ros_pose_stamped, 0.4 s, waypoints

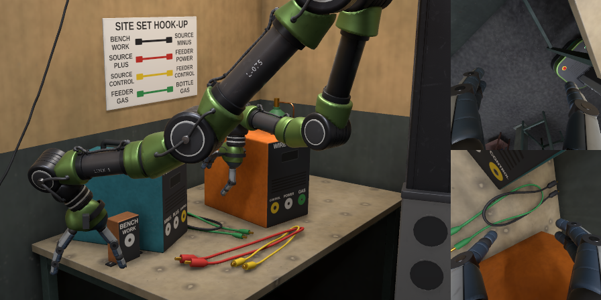R 550 -439 170, 56 -21 -80, 68 -43 59, 96, tips 0 -57 146, 12 56 147, -12 56 147. L 599 222 143, 2 -1 -100, -85 -52 -1, 126, tips 0 75 145, 12 -74 147, -12 -74 147. Base. Camera -123 1283 712, 34 -91 -24, -94 -35 0
right_pose: {position: {x: 0.5498, y: -0.4386, z: 0.1704}, orientation: {x: 0.822, y: 0.474, z: 0.202, w: 0.242}}
right_gripper: {position: 0.0960}
right_thumb: {thumb_x: 0.0000, thumb_y: -0.0572, thumb_z: 0.1456}
right_index: {index_x: 0.0115, index_y: 0.0560, index_z: 0.1467}
right_middle: {middle_x: -0.0115, middle_y: 0.0560, middle_z: 0.1467}
left_pose: {position: {x: 0.5991, y: 0.2215, z: 0.1431}, orientation: {x: -0.873, y: 0.488, z: -0.010, w: 0.003}}
left_gripper: {position: 0.1261}
left_thumb: {thumb_x: 0.0000, thumb_y: 0.0752, thumb_z: 0.1454}
left_index: {index_x: 0.0115, index_y: -0.0741, index_z: 0.1465}
left_middle: {middle_x: -0.0115, middle_y: -0.0741, middle_z: 0.1465}
base: {forward: 0.0000, left: 0.0000, turn_left: 0.000}

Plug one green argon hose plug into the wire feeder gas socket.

right_pose: {position: {x: 0.5386, y: -0.4257, z: 0.1744}, orientation: {x: 0.855, y: 0.425, z: 0.192, w: 0.227}}
right_gripper: {position: 0.0620}
right_thumb: {thumb_x: 0.0000, thumb_y: -0.0388, thumb_z: 0.1457}
right_index: {index_x: 0.0115, index_y: 0.0371, index_z: 0.1467}
right_middle: {middle_x: -0.0115, middle_y: 0.0371, middle_z: 0.1467}
left_pose: {position: {x: 0.5993, y: 0.2224, z: 0.1429}, orientation: {x: -0.873, y: 0.488, z: -0.011, w: 0.003}}
